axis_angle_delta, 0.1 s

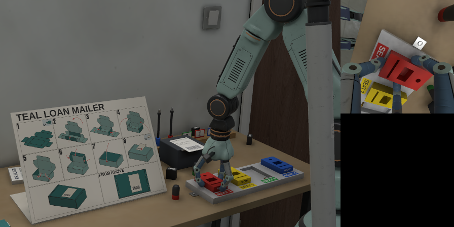R 319 39 35, 2 -1 -100, 97 -23 3, 58, tips 0 -34 146, 35 19 146, -33 18 146. Base. Camera -535 1214 702, 64 -71 -30, -73 -68 5

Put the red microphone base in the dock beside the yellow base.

position: 0.0 0.0 0.0; rotation: -0.34 -0.93 -0.13 0.1; gripper: 6.0; thumb: 0.0 -0.2 0.0; index: 0.2 0.1 0.0; middle: -0.2 0.1 0.0
